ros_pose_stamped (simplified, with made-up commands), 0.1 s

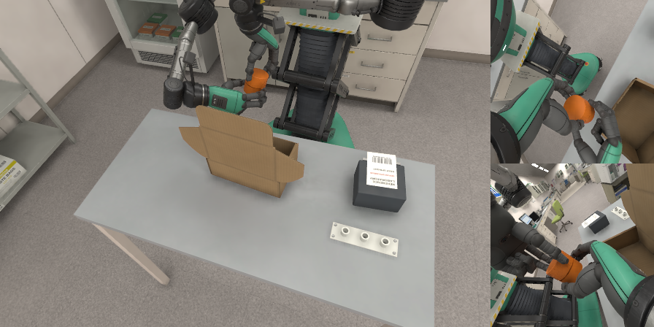R 461 -47 192, -92 25 -32, 29 95 -11, 50, tips 15 15 124, 23 79 125, 6 80 125, -10 43 56, -22 42 51. L 444 -38 227, 30 -20 -93, 87 -33 35, 49, tips 16 -13 124, 24 -77 125, 7 -77 125, -10 -43 56, -22 -42 51. Base. Camera 1054 270 747, -50 -32 -80, -43 90 -9
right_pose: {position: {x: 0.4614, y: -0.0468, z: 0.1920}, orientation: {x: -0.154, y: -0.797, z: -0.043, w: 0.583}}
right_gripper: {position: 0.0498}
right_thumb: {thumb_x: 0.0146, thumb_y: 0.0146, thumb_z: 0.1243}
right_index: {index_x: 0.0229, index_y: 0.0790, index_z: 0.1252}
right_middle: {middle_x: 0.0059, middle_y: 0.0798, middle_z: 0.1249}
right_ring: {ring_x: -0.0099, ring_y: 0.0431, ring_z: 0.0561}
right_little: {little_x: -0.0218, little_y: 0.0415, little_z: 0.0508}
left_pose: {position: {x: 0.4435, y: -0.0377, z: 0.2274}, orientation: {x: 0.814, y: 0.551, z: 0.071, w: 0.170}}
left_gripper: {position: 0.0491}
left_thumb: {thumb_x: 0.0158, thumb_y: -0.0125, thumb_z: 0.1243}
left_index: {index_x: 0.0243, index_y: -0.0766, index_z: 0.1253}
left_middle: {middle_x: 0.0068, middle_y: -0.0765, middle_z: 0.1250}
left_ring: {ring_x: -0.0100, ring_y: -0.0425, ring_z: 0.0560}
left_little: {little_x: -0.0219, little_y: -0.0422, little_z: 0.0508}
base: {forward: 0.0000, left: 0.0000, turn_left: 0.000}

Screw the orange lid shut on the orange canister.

right_pose: {position: {x: 0.4615, y: -0.0467, z: 0.1931}, orientation: {x: -0.154, y: -0.797, z: -0.043, w: 0.582}}
right_gripper: {position: 0.0449}
right_thumb: {thumb_x: 0.0151, thumb_y: 0.0140, thumb_z: 0.1243}
right_index: {index_x: 0.0228, index_y: 0.0791, index_z: 0.1252}
right_middle: {middle_x: 0.0059, middle_y: 0.0799, middle_z: 0.1249}
right_ring: {ring_x: -0.0100, ring_y: 0.0433, ring_z: 0.0561}
right_little: {little_x: -0.0211, little_y: 0.0408, little_z: 0.0514}
left_pose: {position: {x: 0.4428, y: -0.0376, z: 0.2260}, orientation: {x: 0.814, y: 0.551, z: 0.070, w: 0.170}}
left_gripper: {position: 0.0346}
left_thumb: {thumb_x: 0.0187, thumb_y: -0.0565, thumb_z: 0.1104}
left_index: {index_x: 0.0207, index_y: -0.0531, index_z: 0.1195}
left_middle: {middle_x: 0.0063, middle_y: -0.0560, middle_z: 0.1183}
left_ring: {ring_x: -0.0105, ring_y: -0.0420, ring_z: 0.0566}
left_little: {little_x: -0.0216, little_y: -0.0422, little_z: 0.0507}
